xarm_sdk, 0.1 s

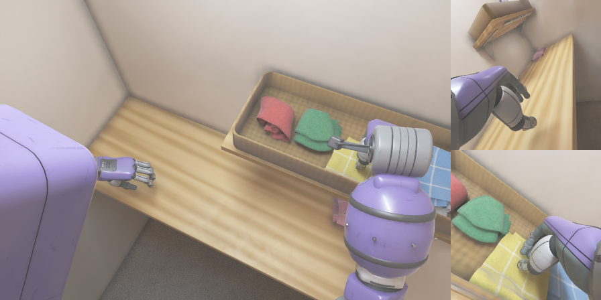R 578 -294 1131, -5 1 -100, 100 -1 -5, 10, tips 15 33 125, 21 58 124, 4 58 124, -13 61 122. L 395 200 901, 18 -29 -94, -50 80 -34, 39, tips 14 -20 125, 21 -74 126, 3 -75 125, -13 -75 122. Base. Camera 183 -213 1748, 42 26 -87, 44 -90 -5
right.set_servo_cartesian([578.4, -294.1, 1130.6, -177.4, -0.3, 89.7])
right.set_gripper_position(90)
right.move_thumb(14.9, 33.1, 124.5)
right.move_index(20.6, 58.0, 124.4)
right.move_middle(4.1, 58.5, 124.5)
right.move_ring(-12.5, 61.0, 121.6)
left.set_servo_cartesian([394.9, 200.1, 901.2, -160.0, 0.0, -148.0])
left.set_gripper_position(347)
left.move_thumb(14.4, -19.9, 124.6)
left.move_index(21.3, -73.7, 125.6)
left.move_middle(3.5, -74.5, 125.4)
left.move_ring(-12.9, -74.7, 121.9)
base.move(0.0, 0.0, 0.0)

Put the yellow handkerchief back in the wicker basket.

right.set_servo_cartesian([586.4, -293.6, 1126.6, -177.1, -0.3, 89.6])
right.set_gripper_position(134)
right.move_thumb(15.0, 33.1, 124.8)
right.move_index(21.6, 65.0, 126.4)
right.move_middle(4.1, 62.5, 126.5)
right.move_ring(-12.6, 61.7, 121.7)
left.set_servo_cartesian([395.8, 199.9, 901.3, -160.1, 0.0, -148.0])
left.set_gripper_position(350)
left.move_thumb(14.7, -20.4, 124.6)
left.move_index(21.2, -73.7, 125.6)
left.move_middle(3.5, -74.6, 125.4)
left.move_ring(-12.8, -74.8, 121.9)
base.move(-0.2, 0.0, 0.0)
